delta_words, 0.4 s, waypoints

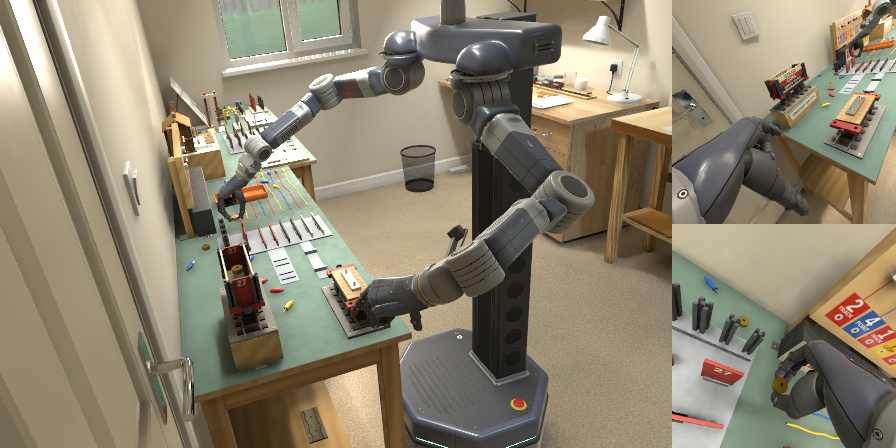R -409 672 1535, 0 100 0, -99 0 -12, 18, tips 15 28 124, 23 61 125, 7 61 126, -10 40 62, -21 39 56. L 27 577 785, -15 92 36, 94 24 -22, 72, tips 15 12 123, 15 -106 123, 6 -43 75, -10 -40 66, -21 -39 60. Base. Camera 719, -5 43 90, 99 11 0

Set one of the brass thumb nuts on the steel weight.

R right 40 up 60 near 50 ccw 1 close 14t501511498i499496499m499494497r500500496l500500497 L down 1 tipaway 0 open 1t500500500i501500500m500500500l500500498 B500500500
